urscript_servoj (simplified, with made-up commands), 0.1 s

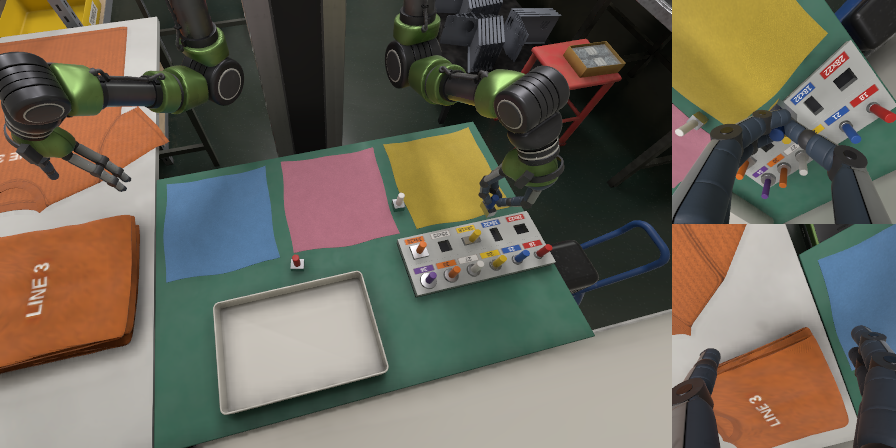R joints 46 -7 134 -36 -104 -132, 258 -498 148, 0 0 -100, 34 94 0, 126, tips 0 -75 146, 12 74 147, -12 74 147. L joints 8 2 120 -18 -90 -154, 483 309 120, -6 -4 -100, 76 64 -7, 0, tips 0 8 144, 12 -2 145, -12 -14 146. Torso joints 630. Base. Camera 758 -100 707, -45 11 -89, 23 97 0
right: servoj([0.8115, -0.1158, 2.3353, -0.6308, -1.8066, -2.3122])
right: rq_move(0)
right: set_thumb([0.000, -0.075, 0.146])
right: set_index([0.012, 0.074, 0.147])
right: set_middle([-0.012, 0.074, 0.147])
left: servoj([0.1477, 0.0410, 2.0879, -0.3127, -1.5753, -2.6820])
left: rq_move(255)
left: set_thumb([0.000, 0.008, 0.144])
left: set_index([0.012, -0.002, 0.145])
left: set_middle([-0.012, -0.014, 0.146])
set_torso([0.630])
set_base([0.000, 0.000, 0.0000])

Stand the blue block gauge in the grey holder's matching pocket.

left: servoj([0.1905, 0.1268, 1.9673, -0.2901, -1.5267, -2.7060])
left: set_thumb([0.000, -0.002, 0.139])
left: set_index([0.012, 0.000, 0.143])
left: set_middle([-0.012, 0.002, 0.139])
set_base([0.000, 0.000, 0.0001])
